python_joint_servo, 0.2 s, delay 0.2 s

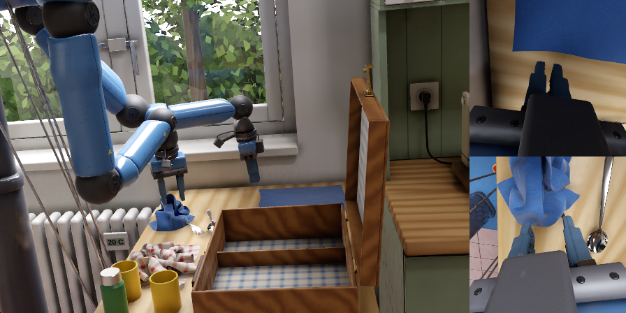R joints -41 -6 114 2 -103 -37, 322 7 87, 4 8 -100, 98 -19 2, 40. L joints -15 30 61 2 -85 -18, 612 66 62, 9 -6 -99, -54 -84 0, 10. Torso joints 770. Base. Camera -185 -1514 659, 41 87 -28, 89 -45 -10
right.servo_j([-0.723, -0.112, 1.989, 0.031, -1.797, -0.649])
right.gripper.move(0.040)
left.servo_j([-0.259, 0.518, 1.064, 0.036, -1.482, -0.314])
left.gripper.move(0.010)
torso.move(0.770)
base.move(0.000, 0.000, 0.000)

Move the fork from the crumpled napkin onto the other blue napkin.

right.servo_j([-0.632, -0.106, 1.972, 0.006, -1.858, -0.957])
left.servo_j([-0.259, 0.518, 1.065, 0.036, -1.482, -0.314])
